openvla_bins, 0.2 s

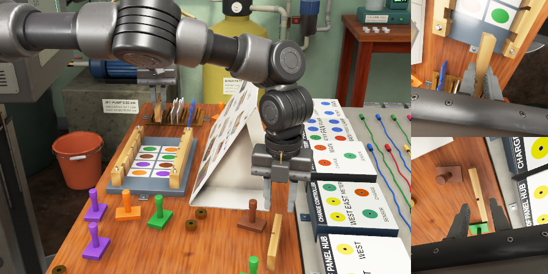R 148 133 872, 2 89 46, 97 10 -23, 34. L -138 -94 1302, 2 89 46, -100 1 2, 15. Base. Camera 624, -2 -89 -45

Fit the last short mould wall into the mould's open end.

128 128 128 128 128 128 80 127 131 122 129 171 150 1 128 128 128
